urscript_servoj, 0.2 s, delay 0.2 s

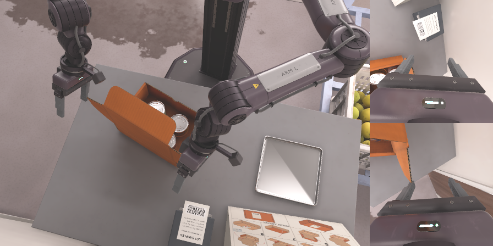R joints 117 41 -123 101 -57 -11 64, 611 -210 237, 51 -4 -86, 86 -9 51, 88. L joints 94 40 -93 85 -64 -14 30, 666 179 237, 50 -9 -86, 84 -17 51, 89. Torso joints 770. Base. Camera 833 269 1119, -32 -17 -93, -42 91 -2
servoj([2.0392, 0.7106, -2.1485, 1.7639, -1.0032, -0.1877, 1.1099]) # right
rq_move(51) # right
servoj([1.6362, 0.7022, -1.6201, 1.4757, -1.1105, -0.2485, 0.5282]) # left
rq_move(49) # left
set_torso([0.770])
set_base([0.000, 0.000, 0.0000])

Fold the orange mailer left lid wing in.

servoj([2.0365, 0.6955, -2.1326, 1.7979, -1.0253, -0.2053, 1.1555]) # right
servoj([1.6323, 0.7119, -1.6118, 1.5314, -1.1272, -0.2718, 0.5703]) # left
set_base([0.000, 0.000, 0.0003])
